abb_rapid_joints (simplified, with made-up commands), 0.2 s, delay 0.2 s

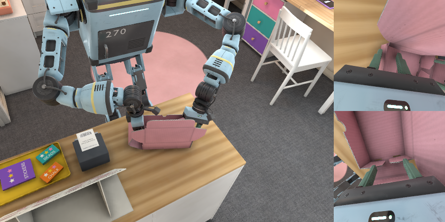R joints 79 28 -76 99 63 -84 -3, 471 -83 75, 6 14 -99, 94 -34 0, 74. L joints 107 30 -119 87 84 -27 44, 576 103 64, 31 -43 -85, -35 -88 31, 39. Torso joints 454. Base. Camera 1114 -348 1034, -55 33 -77, 44 90 7
T_ROB_R: MoveAbsJ [79.5,28.3,-75.6,99.2,63.3,-83.9,-3.4], v10, fine, tool0;
T_ROB_R: g_MoveTo 73.5;
T_ROB_L: MoveAbsJ [107.3,30.4,-119.1,87.0,83.9,-27.4,44.0], v10, fine, tool0;
T_ROB_L: g_MoveTo 38.8;
Set_torso [454.3];
Set_base [0.0,0.0,0.0];

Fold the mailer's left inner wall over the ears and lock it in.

T_ROB_R: MoveAbsJ [79.0,28.1,-76.3,99.0,62.3,-83.8,-3.2], v40, fine, tool0;
T_ROB_R: g_MoveTo 74.2;
T_ROB_L: MoveAbsJ [108.4,29.4,-121.4,88.5,74.5,-27.2,53.5], v50, fine, tool0;
T_ROB_L: g_MoveTo 35.5;
Set_base [-0.1,0.0,0.0];
